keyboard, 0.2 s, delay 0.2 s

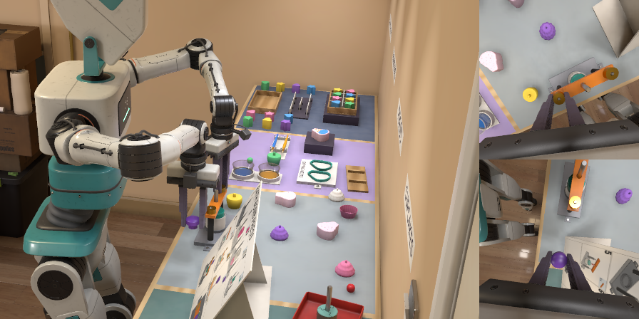R -91 901 1564, 0 100 0, 99 0 -16, 36. L -25 930 1834, 0 100 0, -47 0 -88, 27. Base. Camera 1049, 1 42 91, 100 -4 0

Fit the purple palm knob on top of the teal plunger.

R> x10 L> e1 z15
